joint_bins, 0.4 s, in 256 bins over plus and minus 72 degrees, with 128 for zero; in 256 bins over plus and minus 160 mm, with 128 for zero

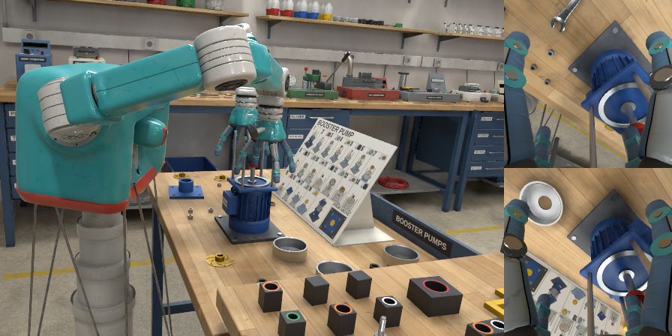R joints 112 35 -90 95 112 -77 -34, 425 -30 197, 0 0 -100, -39 92 0, 126, tips 0 -73 123, 72 0 123, 0 73 123, -72 0 123. L joints 115 56 -94 123 -69 71 108, 356 131 197, 0 -1 -100, 92 39 0, 126, tips 0 73 123, 73 0 123, 0 -73 123, -73 0 123. Torso joints 350. Base. Camera 442 -1094 498, -4 96 -27, 100 7 7

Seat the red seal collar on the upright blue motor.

125 127 127 129 125 131 128 255 128 128 128 128 128 128 128 128 128 128 128 128 125 126 126 129 123 125 130 255 128 128 128 128 128 128 128 128 128 128 128 128 128 128 128 128
